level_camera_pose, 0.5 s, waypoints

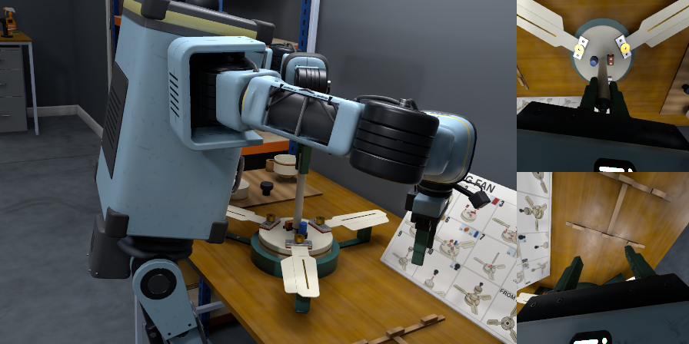R 349 462 909, 0 100 0, -49 0 -87, 74. L 134 416 1224, 0 100 1, -28 -1 96, 20. Base. Camera 668, 2 34 94, 100 -6 0
R587616477500600500451500413074 L534604556500600501472499596020 B500500500

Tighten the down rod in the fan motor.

L534604556499600501576500565008
